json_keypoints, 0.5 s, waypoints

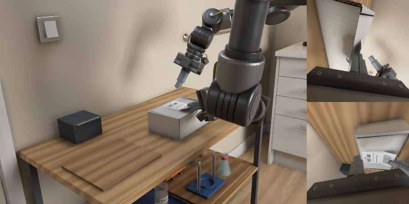R 605 -9 945, 21 43 -88, -93 -20 -31, 0. L 486 35 897, 94 -6 -32, 33 7 94, 0. Base. Camera -248 773 1265, 75 -58 -32, -62 -79 -4
{"right": {"points": [580.1, -60.4, 1050.3, 614.3, -7.3, 947.7, 595.7, -11.2, 941.4]}, "left": {"points": [373.0, 42.4, 935.9, 489.6, 36.2, 906.5, 483.0, 34.7, 887.5]}, "base": [0.0, 0.0, 0.000]}

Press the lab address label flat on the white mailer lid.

{"right": {"points": [570.4, -20.8, 1038.2, 604.5, 32.2, 935.6, 585.9, 28.3, 929.3]}, "left": {"points": [372.8, 42.9, 936.2, 489.4, 36.6, 906.6, 482.8, 35.1, 887.7]}, "base": [-0.1, 0.0, 0.000]}
